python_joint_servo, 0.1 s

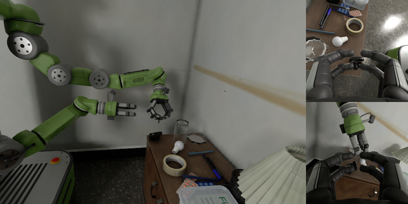R joints -52 -14 38 85 -54 -70 148, 553 72 157, 99 -6 -8, -2 -90 44, 12, tips 18 -14 131, 18 14 131, -18 14 131, -18 -14 131. L joints 0 46 28 30 87 -128 65, 668 36 126, -4 -64 -77, -98 -12 15, 13, tips 18 15 131, 18 -14 131, -18 -15 131, -18 15 131. Torso joints 232. Camera 459 -609 445, 23 92 -32, 97 -22 8
right.servo_j([-0.908, -0.248, 0.660, 1.481, -0.936, -1.215, 2.588])
right.gripper.move(0.012)
right.move_thumb(0.018, -0.014, 0.131)
right.move_index(0.018, 0.014, 0.131)
right.move_middle(-0.018, 0.014, 0.131)
right.move_ring(-0.018, -0.014, 0.131)
left.servo_j([-0.001, 0.800, 0.481, 0.515, 1.513, -2.233, 1.134])
left.gripper.move(0.013)
left.move_thumb(0.018, 0.015, 0.131)
left.move_index(0.018, -0.014, 0.131)
left.move_middle(-0.018, -0.015, 0.131)
left.move_ring(-0.018, 0.015, 0.131)
torso.move(0.232)

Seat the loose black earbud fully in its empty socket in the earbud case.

right.move_thumb(0.018, -0.014, 0.130)
right.move_index(0.018, 0.013, 0.131)
right.move_middle(-0.018, 0.013, 0.130)
right.move_ring(-0.018, -0.013, 0.131)
left.servo_j([0.004, 0.812, 0.442, 0.531, 1.549, -2.242, 0.975])
left.move_middle(-0.018, -0.011, 0.129)
left.move_ring(-0.018, 0.009, 0.129)
